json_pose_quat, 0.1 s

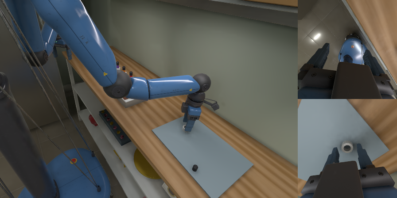R 526 -419 45, 0 0 -100, 65 76 0, 50. L 227 449 116, 3 4 -100, 66 -75 -1, 94. Base. Camera 10 -704 555, 55 61 -57, 78 -61 10
{"right": {"position": [0.526, -0.419, 0.045], "rotation": [0.001, -0.349, -0.937, 0.001], "gripper": 0.050}, "left": {"position": [0.227, 0.449, 0.116], "rotation": [0.012, -0.936, -0.350, -0.018], "gripper": 0.094}, "base": [0.000, 0.000, 0.000]}

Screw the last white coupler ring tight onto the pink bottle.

{"right": {"position": [0.525, -0.419, 0.028], "rotation": [0.000, -0.349, -0.937, 0.001]}}
